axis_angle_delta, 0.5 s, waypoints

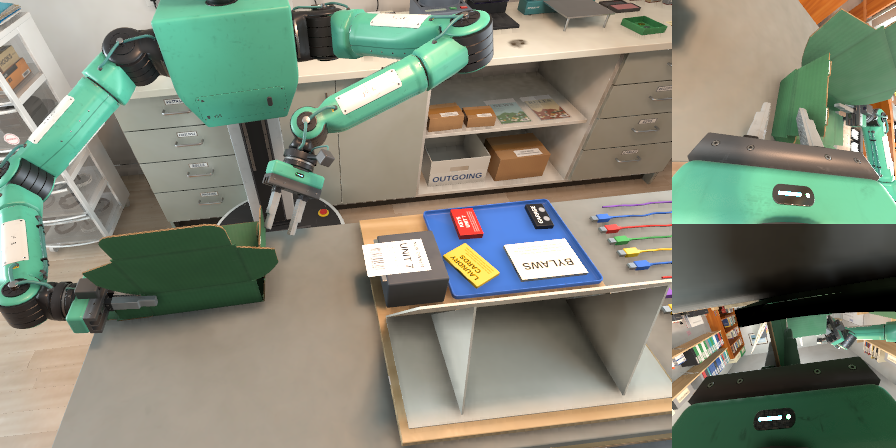R 680 -201 57, 5 98 -17, -100 5 -2, 3. L 591 57 98, 66 -43 -62, -3 -84 55, 40. Base. Camera 1164 92 659, -70 9 -71, 18 98 -5

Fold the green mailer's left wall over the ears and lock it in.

right position: 0.0 0.0 -0.2; rotation: -0.96 0.02 0.26 1.4; gripper: 0.0
left position: 1.5 -1.7 1.0; rotation: 1.00 0.01 -0.01 5.1; gripper: 4.1
base: 0.0 0.0 0.0
